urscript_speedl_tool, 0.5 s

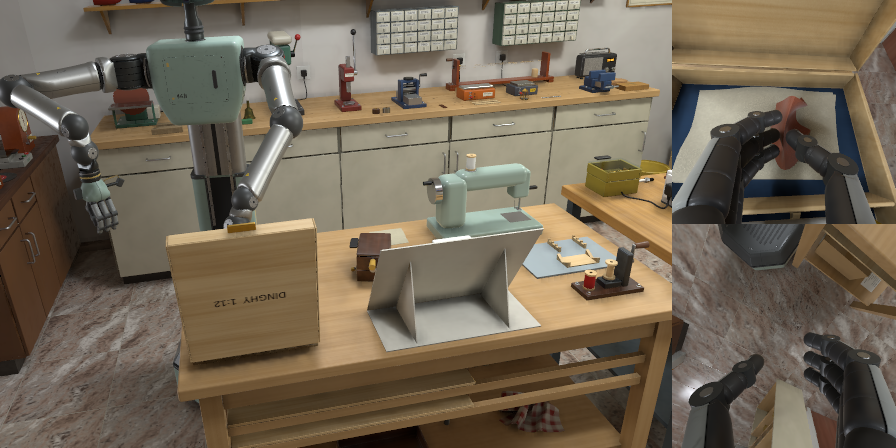R -760 716 1640, 0 100 -1, 74 -1 -68, 45, tips 0 -32 145, 23 31 147, 0 30 147, -23 30 146. L -284 829 1293, 7 72 -69, -99 -2 -13, 6, tips 0 11 144, 23 -11 146, 0 -12 146, -23 -11 146. Base. Camera 1675, -2 41 91, 100 4 0

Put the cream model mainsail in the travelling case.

speedl(in_tool([0.000, 0.000, 0.000, 0.00, 0.00, 0.00]), a=5) # right
rq_move(165) # right
set_thumb([0.000, 0.000, 0.000]) # right
set_index([0.000, 0.000, 0.000]) # right
set_middle([0.000, 0.000, 0.000]) # right
set_ring([0.000, 0.000, 0.000]) # right
speedl(in_tool([0.022, 0.002, -0.099, 0.00, 0.00, 0.00]), a=5) # left
rq_move(148) # left
set_thumb([0.000, 0.037, -0.001]) # left
set_index([0.000, -0.036, -0.001]) # left
set_middle([0.000, -0.034, -0.001]) # left
set_ring([0.000, -0.036, -0.002]) # left
set_base([0.000, 0.000, 0.000])
